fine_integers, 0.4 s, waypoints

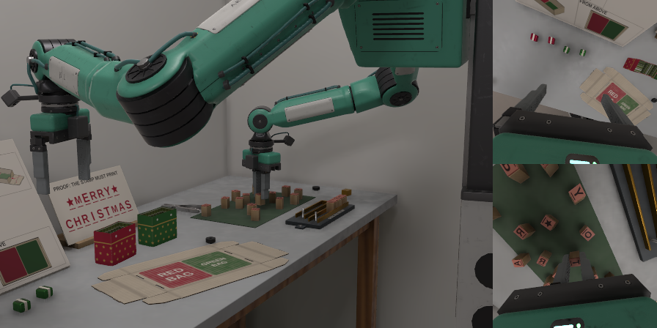R 495 -457 44, 0 0 -100, -87 49 0, 20. L 594 303 234, 0 0 -100, 0 -100 0, 110. Base. Camera -117 1284 486, 35 -92 -19, -94 -35 -1
49545,-45656,4409,-15914,27048,-22,1964,59353,30292,23376,-31413,0,34,11000,0,0,0

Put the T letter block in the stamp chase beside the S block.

48408,-45466,7752,-18426,25400,-25,0,59348,30276,23386,-31417,0,15,11000,2,0,4
